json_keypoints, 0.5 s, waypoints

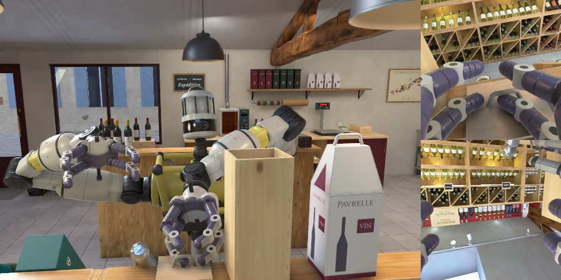R 653 -362 222, 95 28 -14, -28 96 0, 177, tips 29 -101 235, 29 101 235, -29 101 235, -29 -101 235. L 887 -102 60, 94 -12 -31, -17 -98 -13, 22, tips 29 24 234, 29 -23 234, -29 -23 234, -29 23 234. Camera 1674 -148 490, -98 12 -17, 12 99 -1
{"right": {"points": [539.4, -395.3, 238.6, 681.1, -456.2, 222.5, 625.8, -267.6, 222.0], "thumb": [29.5, -101.0, 234.9], "index": [29.5, 101.2, 234.6], "middle": [-29.5, 101.2, 234.6], "ring": [-29.5, -101.2, 234.6]}, "left": {"points": [773.8, -87.4, 97.0, 883.3, -122.7, 57.2, 890.5, -82.1, 62.8], "thumb": [29.5, 23.9, 234.3], "index": [29.5, -23.3, 234.4], "middle": [-29.5, -23.3, 234.4], "ring": [-29.5, 23.4, 234.4]}}

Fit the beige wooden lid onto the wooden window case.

{"right": {"points": [540.0, -395.7, 239.3, 681.4, -457.1, 221.8, 626.7, -268.1, 222.4], "thumb": [29.5, -101.8, 234.8], "index": [29.5, 101.2, 236.0], "middle": [-29.5, 101.2, 236.0], "ring": [-29.5, -101.8, 235.0]}, "left": {"points": [774.0, -88.1, 95.2, 884.7, -118.1, 56.4, 890.1, -87.0, 60.8], "thumb": [29.5, 18.9, 234.3], "index": [29.5, -18.3, 234.4], "middle": [-29.5, -18.3, 234.4], "ring": [-29.5, 19.2, 234.2]}}
